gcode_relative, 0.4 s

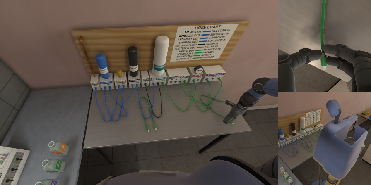R 444 -728 35, -5 -2 -100, 44 -90 0, 4, tips 0 -17 158, 15 6 160, -15 14 160. Base. Head -9 51. Camera 128 -23 890, 62 -9 -78, -16 -99 -1

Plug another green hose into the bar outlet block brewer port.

G91 G1 X1.8 Y13.9 Z33.7 A0.0 B-0.5 C3.9 S0.0
M100 (thumb) 0.0 4.2 -2.1
M100 (index) 0.0 -4.1 -1.9
M100 (middle) 0.0 -4.2 -1.3
